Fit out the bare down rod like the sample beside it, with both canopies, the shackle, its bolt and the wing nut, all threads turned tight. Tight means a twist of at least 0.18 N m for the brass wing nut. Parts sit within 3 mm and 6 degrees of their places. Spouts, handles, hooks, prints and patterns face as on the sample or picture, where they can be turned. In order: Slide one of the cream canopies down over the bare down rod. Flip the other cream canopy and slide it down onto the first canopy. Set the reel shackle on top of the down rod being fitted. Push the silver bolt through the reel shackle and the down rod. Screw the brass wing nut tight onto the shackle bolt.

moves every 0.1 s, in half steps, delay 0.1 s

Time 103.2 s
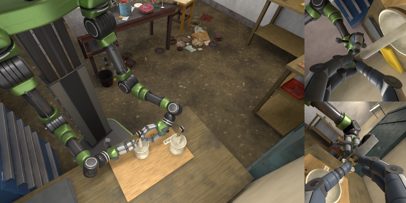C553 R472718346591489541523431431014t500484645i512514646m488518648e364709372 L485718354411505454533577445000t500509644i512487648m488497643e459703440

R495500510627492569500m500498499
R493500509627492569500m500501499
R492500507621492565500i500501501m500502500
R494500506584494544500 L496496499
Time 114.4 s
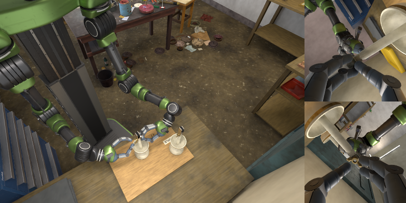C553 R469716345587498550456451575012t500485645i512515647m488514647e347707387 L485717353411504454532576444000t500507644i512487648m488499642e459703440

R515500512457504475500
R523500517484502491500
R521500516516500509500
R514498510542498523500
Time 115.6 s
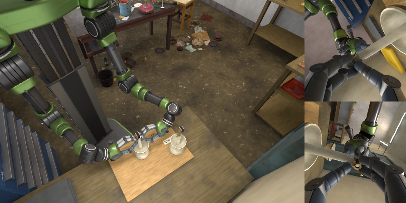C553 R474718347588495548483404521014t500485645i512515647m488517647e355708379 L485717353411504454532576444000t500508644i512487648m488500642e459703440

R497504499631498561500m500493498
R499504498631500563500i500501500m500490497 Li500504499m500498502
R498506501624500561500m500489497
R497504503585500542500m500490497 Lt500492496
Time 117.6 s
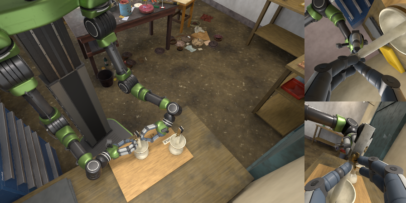C553 R473719347591494541533449420011t500485645i512512646m488514646e366708370 L485718353411504454532577444000t500507645i512497645m488495645e459703440

R478498487476500485500i500502501 L511498507t500499500i500499501m500499501
R481496483457500475500i500502501 L514498510503498501500
R488494485438500465500i500502501 L516498514508496505500t500499500m500499500
R495492487421500458500 L512498517522490513500m500501500
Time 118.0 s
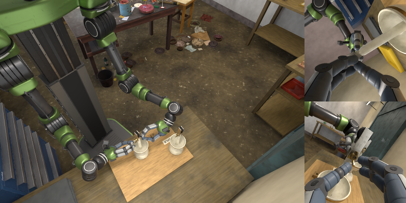C553 R469719344590492542528436428011t500485645i512513646m488514646e364709371 L487717354411504454532577445000t500506645i512497645m488494646e460703439

R498492490412500455500 L509498520539484524500t500497499i500502500
R498492494407502455500 L504500522551476535500t500499500i500501500m500501500
R497492499405502456500 L499500522559474538500t500499500
R498492501405504456500 L496500518556474537500
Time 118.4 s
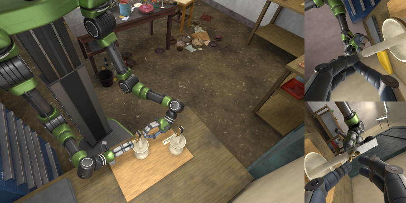C553 R469718342588491546506405470012t500485645i512514647m488514646e361709374 L489717357415502447525590464000t500505645i512496646m488494646e459703441

R498492501406504457500 L497498514542480529500t500498499i500501500
R497494503406506457500 L497500510528488518500m500501500
R497494503405506456500 L498500505513494508500
R497494503410506456500
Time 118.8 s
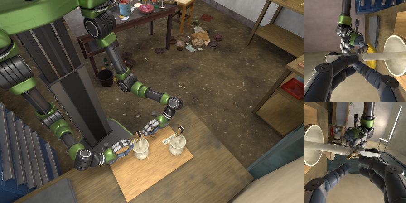C553 R469717342587495549479406527012t500485645i512514647m488514646e355708380 L489717359423503437510599493000t500505645i512496646m488494646e457704443

R497496503419506457500 L498500501501500502500i500502499
R497496503434506464500
R496498501453504475500
R498498501470502483500
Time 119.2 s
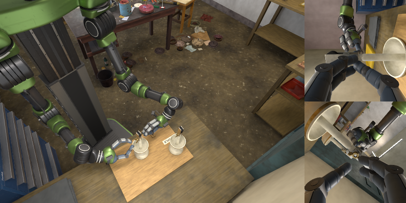C553 R468716343587497549459443571012t500485645i512514647m488514646e348707386 L489718360423503436508600495000t500505645i512497646m488495646e458704443

R498500501484502491500
hold
hold
hold
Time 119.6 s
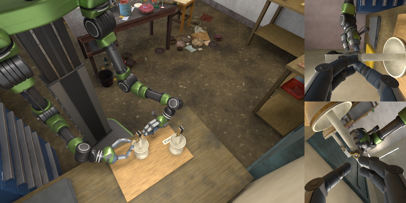C553 R468716342588497548456452576012t500485645i512514647m488514646e347707387 L489718359423503436508600495000t500505645i512497646m488495646e458704443

L496498499501498502500
R498498501 L492500496501496504500t500501500i500498500m500499500
L489502493503494508500t500506500i500493500m500494500
L487502492503494509500t500510501i500489501m500491501
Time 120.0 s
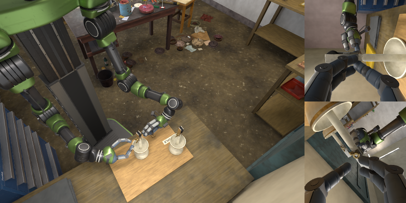C553 R468716342588497548457452576012t500485645i512514647m488514646e347707387 L488718359424502435507600496000t500506645i512496646m488494646e457704443

L486502490503494508500t500510501i500490501m500491501
L485500488
L486498490m500497500
L487498492
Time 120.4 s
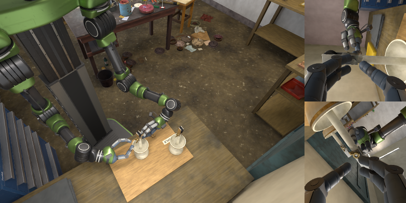C553 R468716342588497548457452576012t500485645i512514647m488514646e347707387 L486718357426500433503600498014t500516646i512486647m488485647e455705443

L489498493501502497500
L492498495
L492498496501502497500
L493498498501502497500
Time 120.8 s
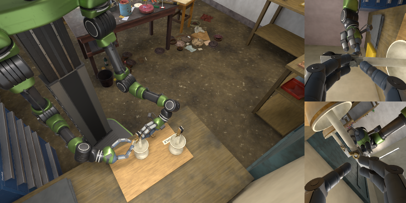C553 R468716342588497548457452576012t500485645i512514647m488514646e347707387 L484718356425501433504600498015t500517646i512485647m488484647e455705443

hold
L497498499
hold
hold
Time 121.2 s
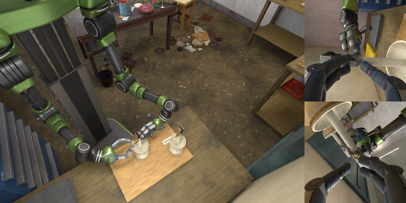C553 R468716342588497548457452576012t500485645i512514647m488514646e347707387 L484718355425502434504600499015t500517646i512485647m488484647e455705443

hold
L496500501499498503500
L496500501496498506500
L494502500493494511500
L493502498490494514500
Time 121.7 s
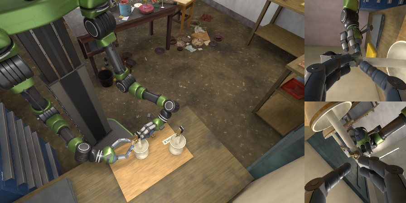C553 R468716342588497548457452576012t500485645i512514647m488514646e347707387 L484718355426499433501600497015t500517646i512485647m488484647e454705443

L493502498490494512500
L493500498491494510500
hold
hold
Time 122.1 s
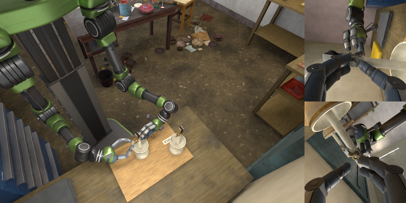C553 R468716343588497548457452576012t500485645i512514647m488514646e347707387 L483718355429491430495600491014t500515645i512485647m488484647e453705445

hold
Lt500497501i500505500m500505500
Lt500496501
Lt500496501i500506500m500506500
Lt500495500i500506500m500503500
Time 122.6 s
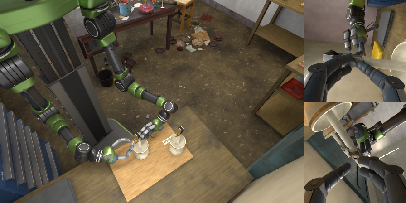C553 R468716342588497548457452576012t500485645i512514647m488514646e347707387 L483718355429490430495599491008t500513646i512488647m488487647e453705445

Lt500494500i500506500m500500499
Lt500499499i500502499m500502499
L495500498t500496497i500504497m500505498
Lt500495497i500505497m500506498
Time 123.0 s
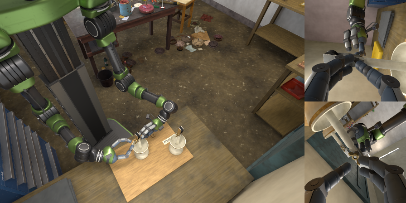C553 R468716343588497548457452577012t500485645i512514647m488514646e347707387 L483718355429490430495599491002t500509646i512490648m488488647e453705445

hold
Li500506498
hold
hold
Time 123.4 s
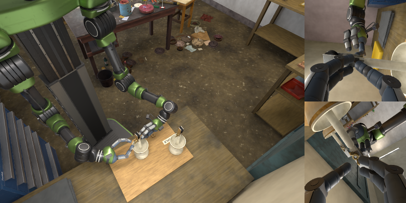C553 R468716343588497548457452576012t500485645i512514647m488514646e347707387 L483718355429490430495599491001t500508645i512490647m488490646e453705445

L497500499500504500500
L497500499500508500500
L499500496500516500500
L502498495502520499500
L502498495502524499500t500495498m500506498
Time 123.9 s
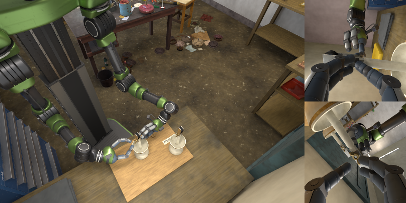C553 R468716342588497548457452576012t500485645i512514647m488514646e347707387 L483718355426490434494599491000t500508645i512491646m488490646e455705443

L502498495502524499500
L500500494500524500500t500493497i500506498m500508497
L500500494500520500500
L499500496502514499500t500492497i500506498m500509497
